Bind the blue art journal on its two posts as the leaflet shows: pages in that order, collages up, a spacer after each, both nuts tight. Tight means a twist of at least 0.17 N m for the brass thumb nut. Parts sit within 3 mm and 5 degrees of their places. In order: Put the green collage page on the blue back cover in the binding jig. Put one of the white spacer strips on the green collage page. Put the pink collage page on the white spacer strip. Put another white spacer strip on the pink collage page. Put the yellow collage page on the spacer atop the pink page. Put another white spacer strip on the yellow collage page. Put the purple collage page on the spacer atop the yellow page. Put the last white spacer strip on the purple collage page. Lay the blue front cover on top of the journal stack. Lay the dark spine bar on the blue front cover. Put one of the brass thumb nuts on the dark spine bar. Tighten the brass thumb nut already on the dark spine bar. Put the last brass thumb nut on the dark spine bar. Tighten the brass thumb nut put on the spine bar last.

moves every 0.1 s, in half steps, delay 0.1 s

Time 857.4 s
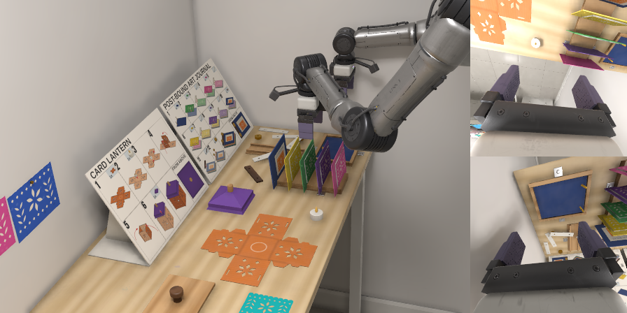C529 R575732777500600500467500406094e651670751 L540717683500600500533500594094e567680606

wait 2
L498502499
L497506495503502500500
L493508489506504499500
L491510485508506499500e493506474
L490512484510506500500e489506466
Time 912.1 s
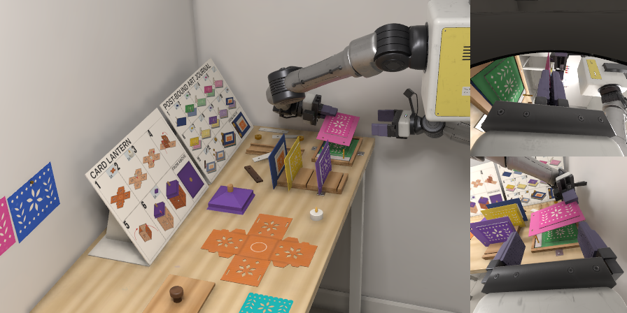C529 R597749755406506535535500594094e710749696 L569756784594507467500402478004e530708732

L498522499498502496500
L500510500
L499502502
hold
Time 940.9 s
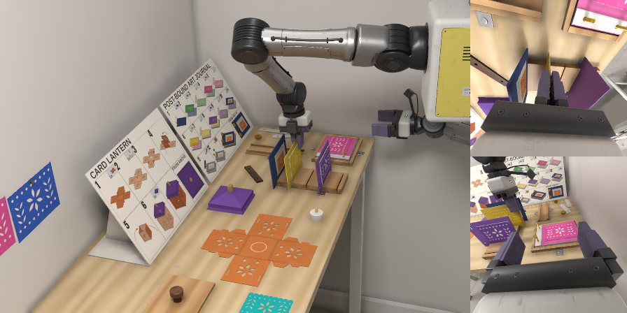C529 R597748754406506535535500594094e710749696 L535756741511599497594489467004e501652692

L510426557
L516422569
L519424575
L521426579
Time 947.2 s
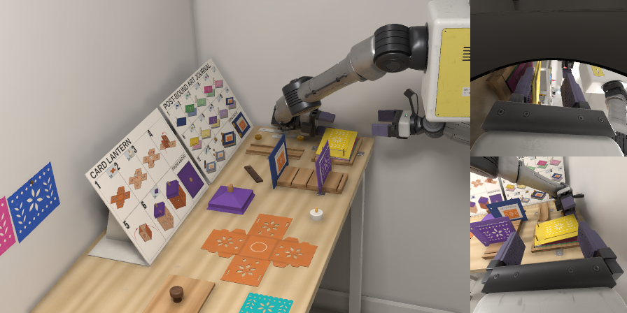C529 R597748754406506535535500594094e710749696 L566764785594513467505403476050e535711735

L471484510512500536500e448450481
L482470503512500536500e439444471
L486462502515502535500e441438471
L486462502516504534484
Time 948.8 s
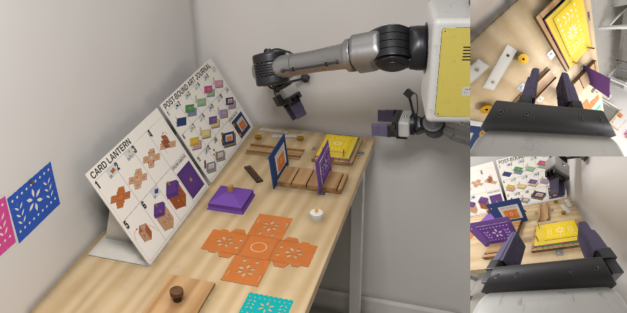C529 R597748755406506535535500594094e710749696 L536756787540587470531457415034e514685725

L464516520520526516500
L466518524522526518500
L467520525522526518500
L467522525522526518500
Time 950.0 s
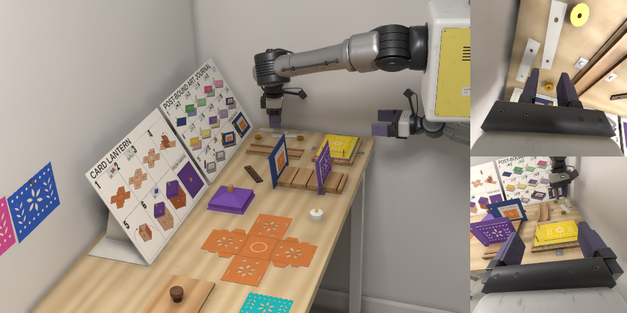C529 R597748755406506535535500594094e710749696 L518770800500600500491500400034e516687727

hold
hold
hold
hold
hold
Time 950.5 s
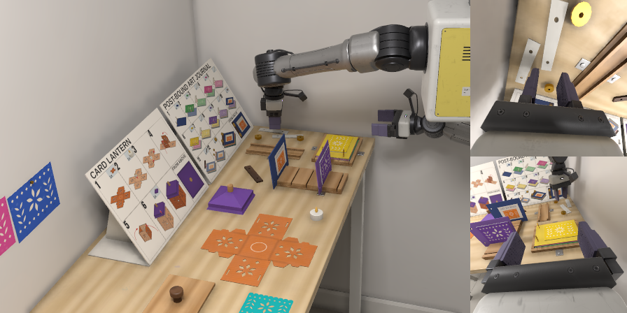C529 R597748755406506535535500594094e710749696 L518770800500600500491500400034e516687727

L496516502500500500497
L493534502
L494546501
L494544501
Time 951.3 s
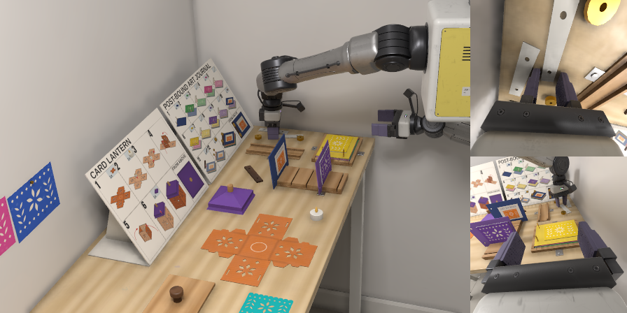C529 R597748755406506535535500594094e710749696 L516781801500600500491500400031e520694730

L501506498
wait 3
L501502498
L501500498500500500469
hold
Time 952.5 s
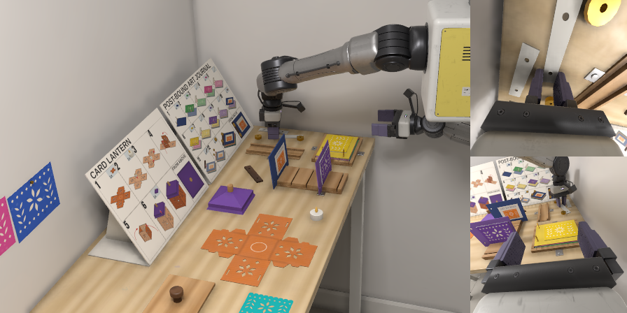C529 R597748755406506535535500594094e710749696 L516781801500600500491500400021e520694730

hold
L500496500
L501478498
L506458492500502500500
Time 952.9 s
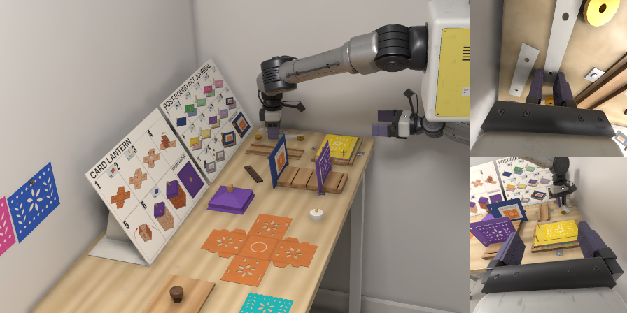C529 R597748755406506535535500594094e710749696 L516779801500600500491500400021e519693729

L528456469500508500500
L552464445500512500500
L568476429498512499500
L573480425498514499500
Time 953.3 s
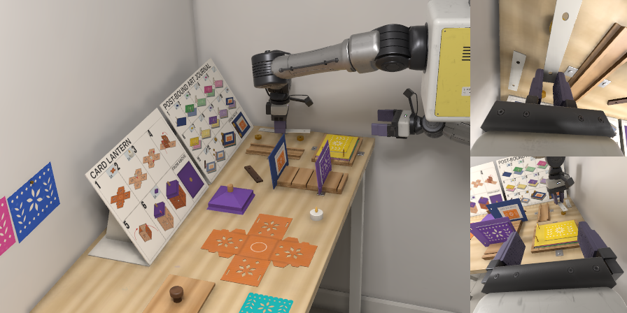C529 R597748754406506535535500594094e710749696 L526770790499600500484500401021e512684720

L573482425498514499500
L572482427498514499500
L573482425498514499500
L572482427498514499500
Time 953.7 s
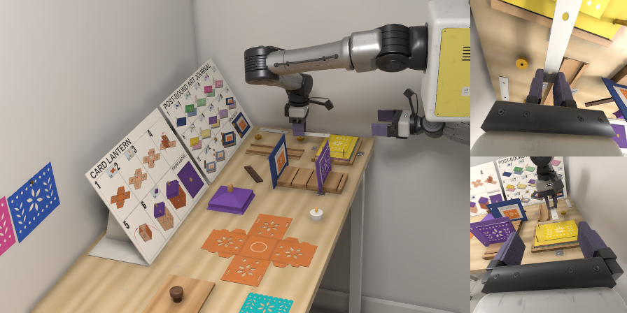C529 R597748755406506535535500594094e710749696 L542766774499600500473500404021e507678713

L561490436498512499500
L551502449501508498500
L535512466501504498500
L518518481
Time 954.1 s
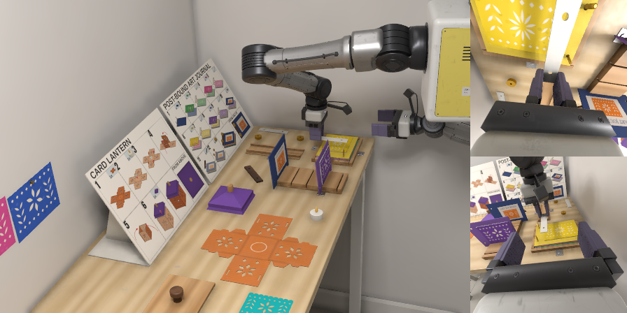C529 R597748755406506535535500594094e710749696 L553766763500600501467501406021e506677711

L508512493
hold
hold
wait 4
L496502486500502500500
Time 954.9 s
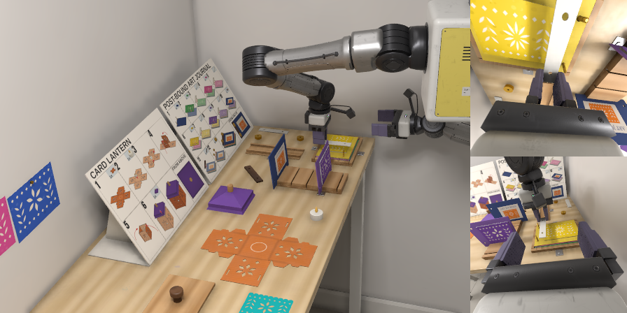C529 R597748755406506535535500594094e710749696 L554767762500600500467500406021e506678711

L491502472
L490502471
L494500479
L498502490
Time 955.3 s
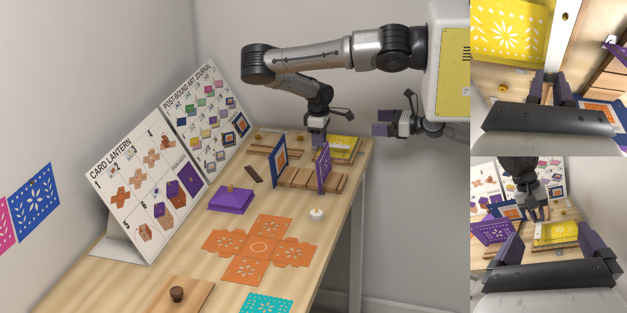C529 R597748754406506535535500594094e710749696 L552768757500600500466500406021e505675708

hold
L501506498
L500510500
L500512500
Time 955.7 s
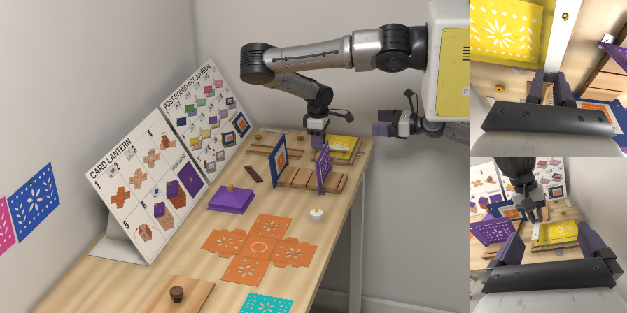C529 R597748755406506535535500594094e710749696 L552769756500600500466500406021e505676708

L500510500
hold
hold
hold
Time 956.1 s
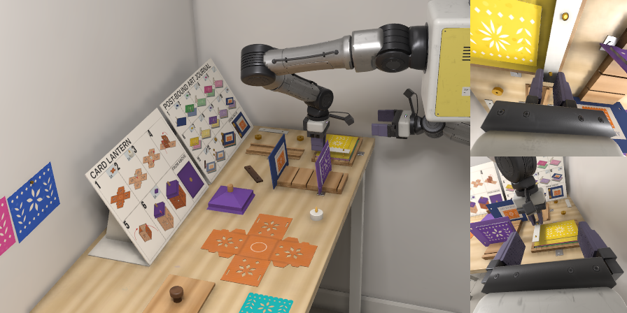C529 R597748755406506535535500594094e710749696 L552770756500600500466500406021e505676709

hold
L500510500
L500520500
L500520500
L500514500500502500510
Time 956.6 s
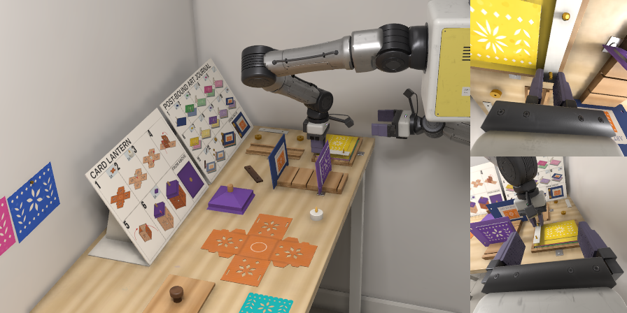C529 R597748755406506535535500594094e710749696 L552774756500600500466500406021e506678709

L500506500499500502509
L500502500
L500500500500500500500
hold
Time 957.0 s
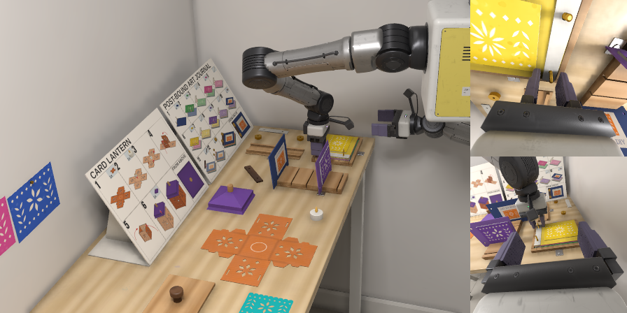C529 R597748755406506535535500594094e710749696 L552774756500600500466500406030e506679710

hold
L500496500
L500474500
L500452500500498500500
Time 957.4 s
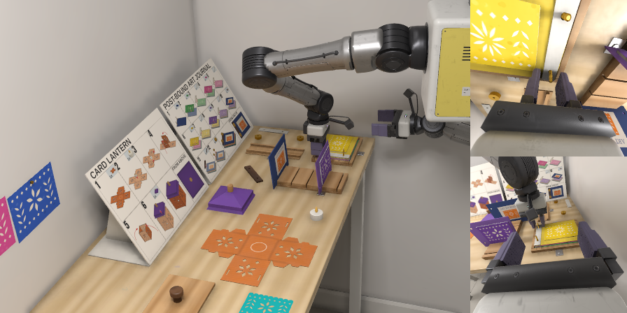C529 R597748755406506535535500594094e710749696 L552772756500600500466500406030e506678709

L501450496498484499500
L503458490498472499500
L507466485498466499500
L505470484497462497500
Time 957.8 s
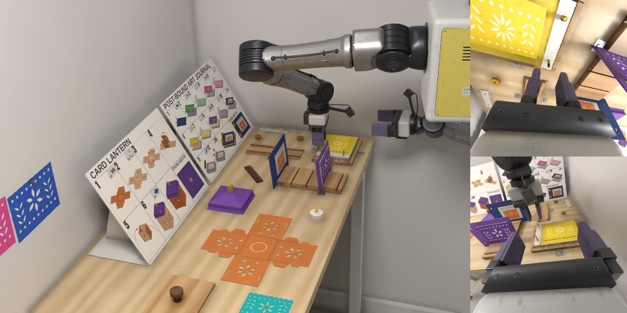C529 R597748755406506535535500594094e710749696 L552762754501600499483499401030e504671706

L505472484497462497500
L504472485497462500500
L507472485496462499500
L506472487497462497500
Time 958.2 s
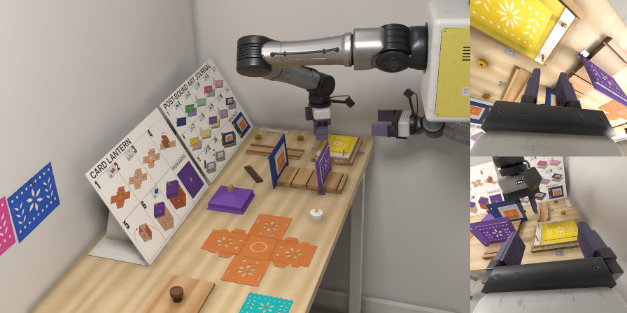C529 R597748755406506535535500594094e710749696 L554756751502600497512497401030e503667704

L504474485498462499500
L505476484498462499500
L505480484497464497500
L506482487497464497500
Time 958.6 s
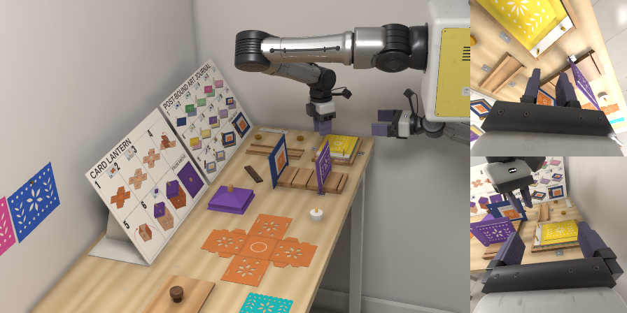C529 R597748755406506535535500594094e710749696 L555751747504600497540495408030e502662701

L504484485496462499500
L505488484496462499500
L507492485498462499500
L506492487498462499500
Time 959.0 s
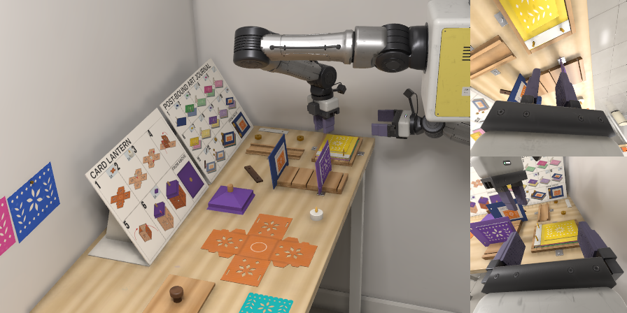C529 R597748755406506535535500594094e710749696 L556748744506600496565493424030e502659699

L506492487497464497500
L504492485497464497500
L504494485497462500500
L507494485497462500500
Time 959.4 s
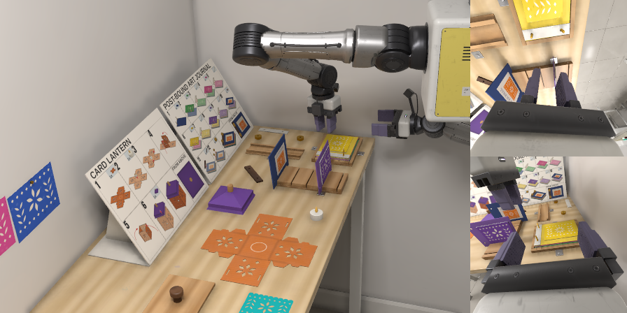C529 R597748755406506535535500594094e710749696 L557746741508600496583491446030e501657697

L506494487497466497500
L503498487497470497500e497496487
L500510487498480499500
L500520490500492500500
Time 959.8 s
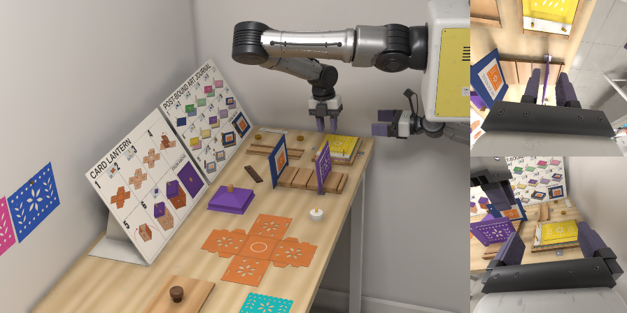C529 R597748755406506535535500594094e710749696 L558746738510599496593489465030e501656696

L499516494500498500500
hold
hold
L500500500
hold
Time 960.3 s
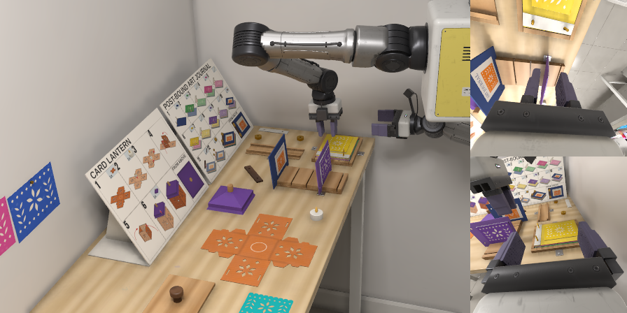C529 R597748755406506535535500594094e710749696 L558749738510599496594489466030e501657696

hold
hold
L499516492
L497532482
L497540475
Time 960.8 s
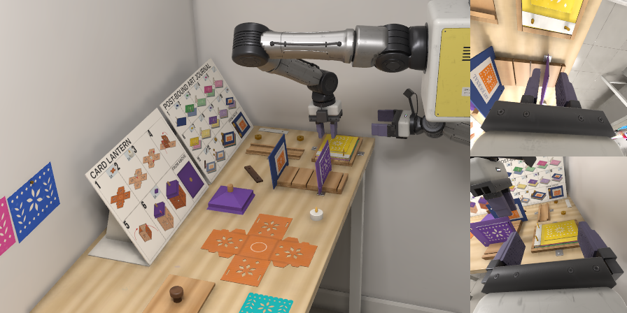C529 R597748755406506535535500594094e710749696 L557752736510599496593489466030e501658697

L497542475
L497534482
L497522487
L498510493
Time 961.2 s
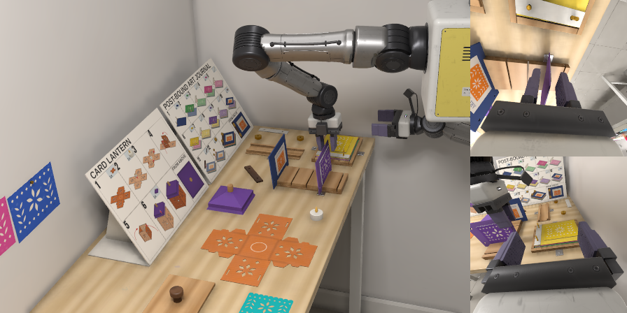C529 R597748755406506535535500594094e710749696 L557759731510599496594489466030e501660698

hold
hold
L502500501500500500470
hold
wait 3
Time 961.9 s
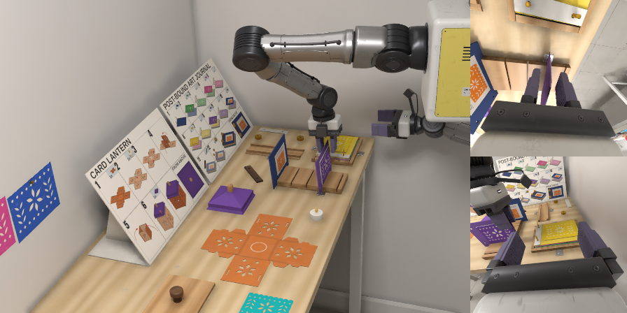C529 R597748755406506535535500594094e710749696 L557760731510599496593489466026e501660698

hold
hold
hold
L496496502
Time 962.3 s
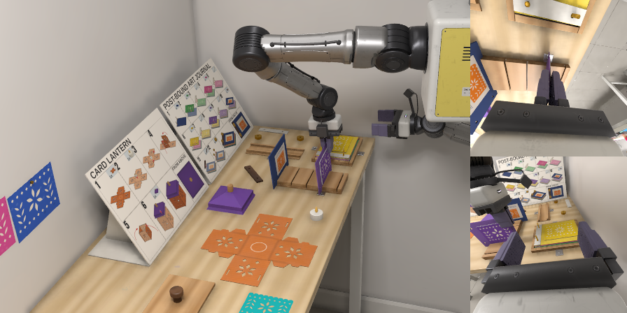C529 R597748755406506535535500594094e710749696 L557760731510599496594489467004e501660698

L497478510
L500454523
L505434542
L511424560
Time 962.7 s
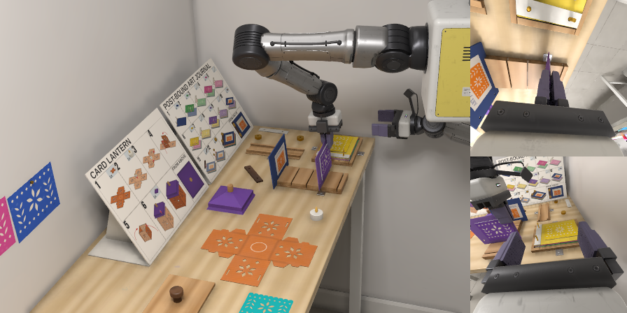C529 R597748754406506535535500594094e710749696 L557753735510599496594489466004e501657696

L516424569
L519424575
L521424579
L520430580499500494500
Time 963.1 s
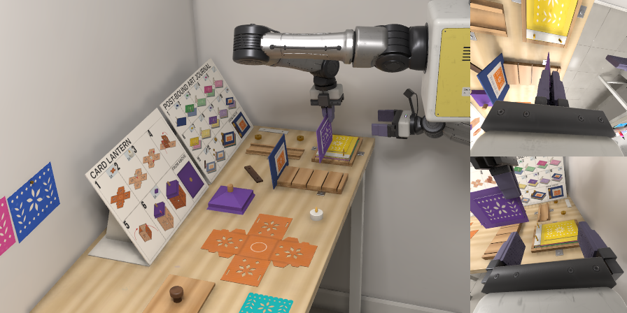C529 R597748755406506535535500594094e710749695 L561736750510599496593489466004e502660700

L521454573497500482500
L521478566493502471500
L521496560492504465500
L519504553493504464500
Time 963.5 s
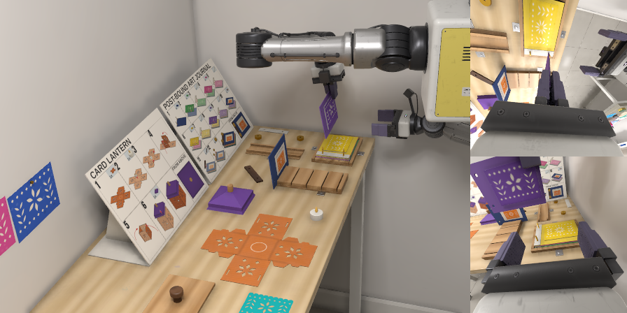C529 R597748755406506535535500594094e710749695 L565727765525596492590473466004e504666708

L517506549492504462500
L517504549492504462500
L516506547492504462500e517530537
L515508543493504464500e516526534
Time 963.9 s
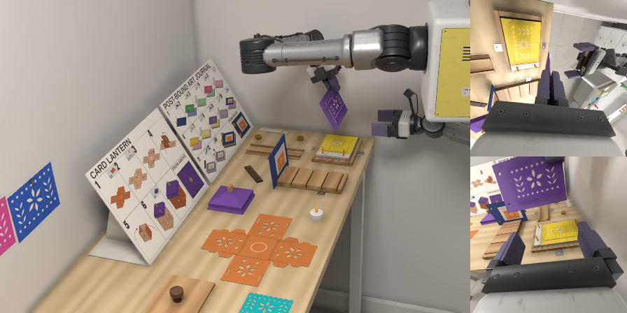C529 R597748755406506535535500594094e710749695 L569728777551585485578447466004e507673715

L511516537493504464500
L507526526490504464500
L504536514490504464500
L501542506493504464500
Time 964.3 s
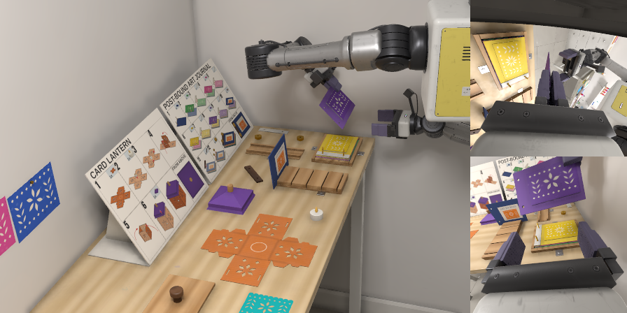C529 R597748755406506535535500594094e710749696 L571733784572566478559426468004e511681721

L496546502492502462500
L494546501490504464500
L497546500490504464500
L499546502493504464500
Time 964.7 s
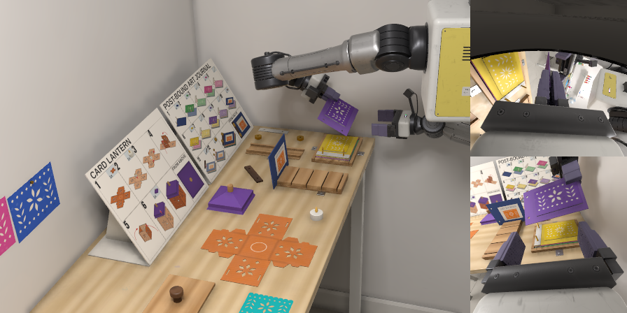C529 R597748755406506535535500594094e710749696 L570742784586542472534411471004e516692724

L496546502493504464500
L494544501490504464500
L496542502491504467500
L497540500494504472500
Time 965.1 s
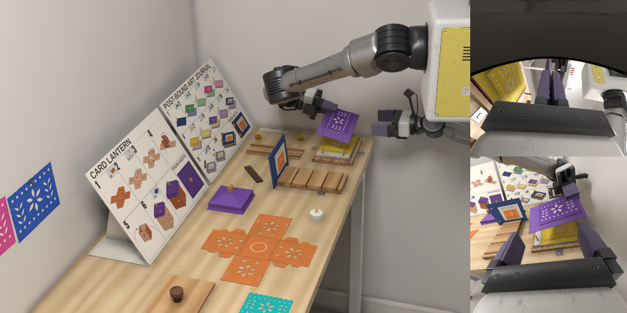C529 R597748755406506535535500594094e710749696 L569752784594515468508403477004e527706729

L499534502495502483500
L500528500498502493500
L500516500
hold
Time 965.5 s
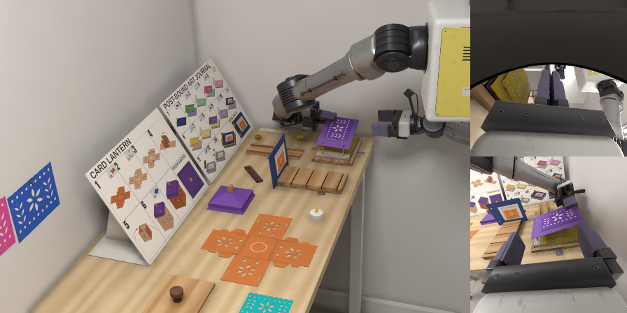C529 R597748755406506535535500594094e710749696 L569759785594503466496402479004e534712733

hold
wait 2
L500502500
L499504502
L499506502498500499500
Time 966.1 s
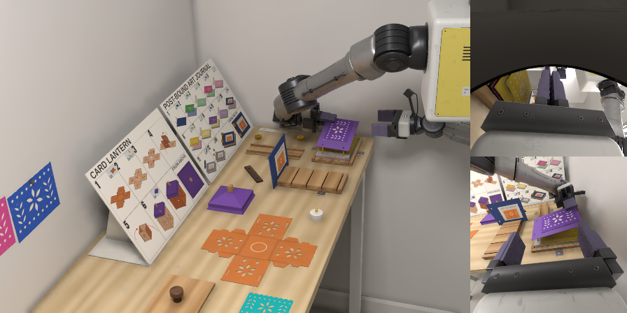C529 R597748755406506535535500594094e710749696 L569760785594504466496402479004e535712733

L500508500
L501510498
L500512500
L500514500
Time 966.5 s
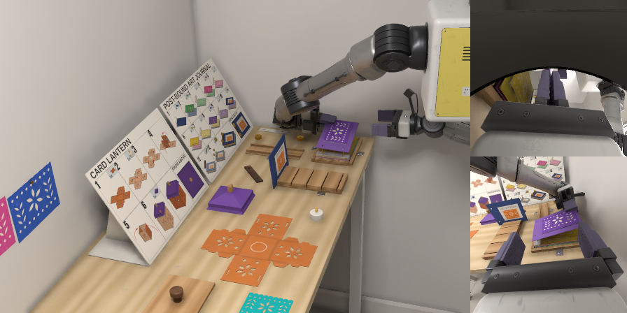C529 R597748755406506535535500594094e710749696 L569762785594503466496402479004e537714734

L500514500
L500508500
hold
L500500500
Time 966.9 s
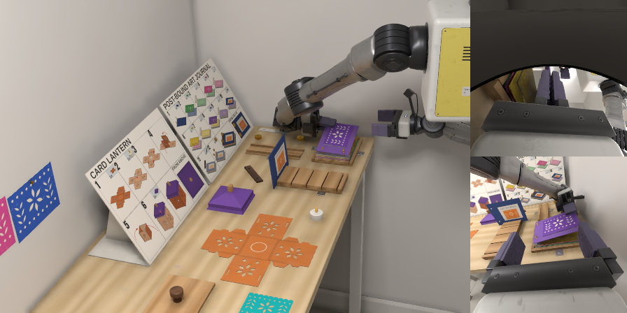C529 R597748755406506535535500594094e710749696 L569764785594503466496402479004e539715735

hold
L500500500500500500540
L500500500500500500540
L500500500500500500540
L500500500500500500540
L500500500500500500540
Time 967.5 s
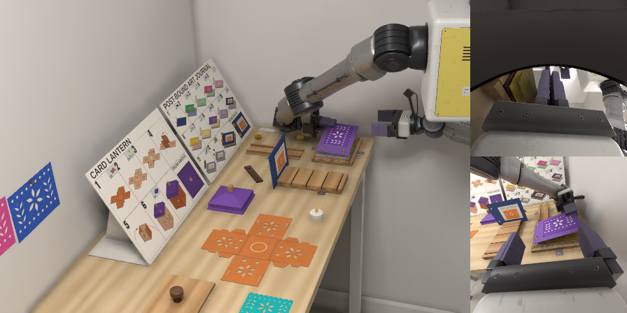C529 R597748755406506535535500594094e710749696 L569764785594503466496402479012e539715735

L500500500500500500534
hold
hold
hold
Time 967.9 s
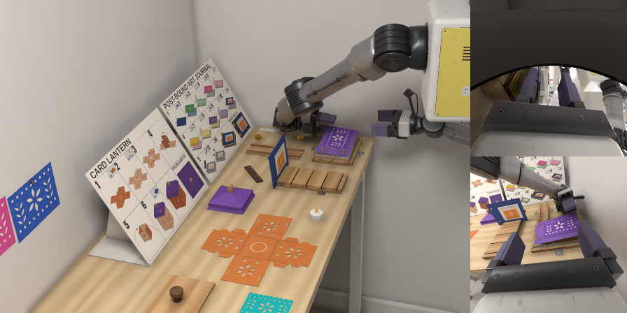C529 R597748755406506535535500594094e710749696 L569764785594503466496402479048e539715735

hold
L499500502
L492500504504500508500
L482500506506500518500
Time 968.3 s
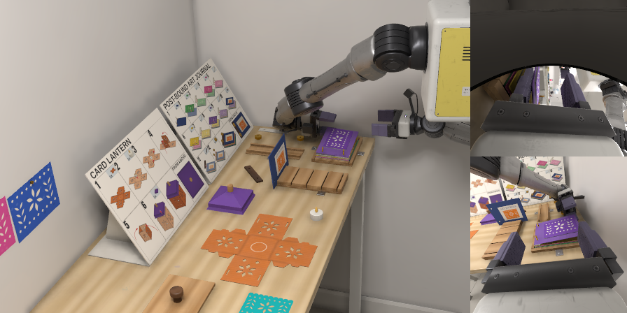C529 R597748755406506535535500594094e710749696 L569764785594504466497402479050e538714735

L470500509508500525500
L464498510512500530500e463460496
L471488507512500533500
L478474505512500536500
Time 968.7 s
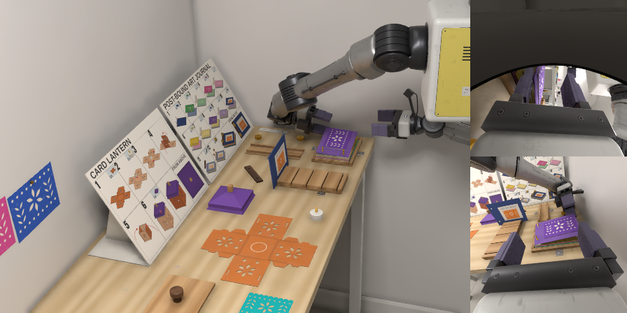C529 R597748755406506535535500594094e710749696 L563764787591525467516405472050e530706734

L485464503512500536500
L487462503514502534536
L479472501517510527500
L469484501519518521500
